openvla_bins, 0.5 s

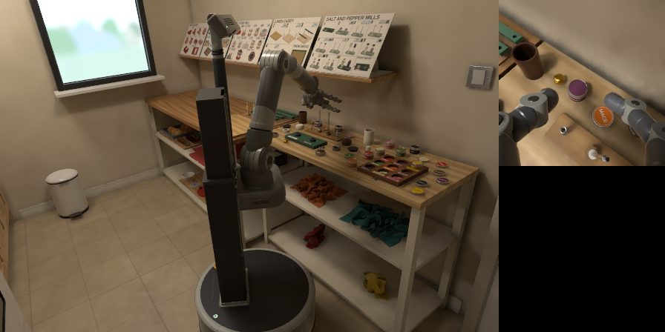R 396 -349 1927, 35 26 90, 92 9 -38, 53, tips 0 -40 176, 30 124 157, 0 37 178, -30 124 157. Base. Camera 675, -8 -90 -42

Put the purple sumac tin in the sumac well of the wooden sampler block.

140 128 172 121 168 153 89 128 128 128 128 128 128 128 128 128 128 128 128 128 128 128
